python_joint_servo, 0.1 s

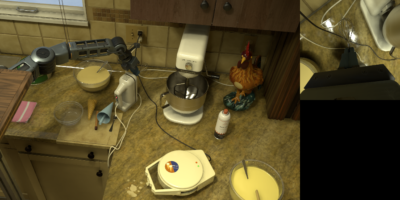R joints 24 93 103 41 -100 -59 144, 901 -579 160, 21 -36 -91, -49 -84 22, 4. Torso joints 415. Camera -457 -778 1357, 70 6 -72, 11 -99 2
arm.servo_j([0.412, 1.626, 1.792, 0.710, -1.745, -1.038, 2.506])
arm.gripper.move(0.004)
torso.move(0.415)

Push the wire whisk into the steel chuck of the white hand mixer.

arm.servo_j([0.452, 1.613, 1.777, 0.621, -1.758, -1.056, 2.560])
arm.gripper.move(0.001)
